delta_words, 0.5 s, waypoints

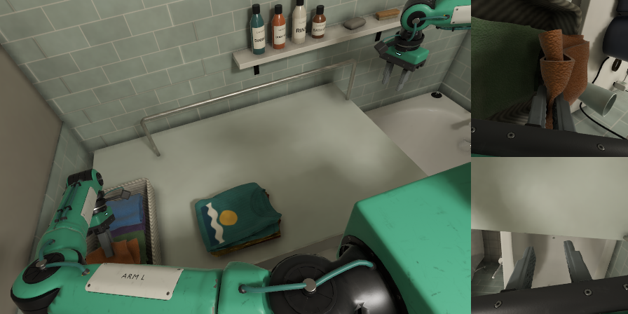R 425 534 732, 0 100 1, -52 -1 85, 39. L -458 714 317, 20 74 -64, 22 -67 -71, 9. Base. Camera 820, -10 74 67, 99 13 0

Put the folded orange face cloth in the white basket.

R right 0 tipaway 0 L left 8 down 8 away 32 tipaway 0 close 4 B500500500
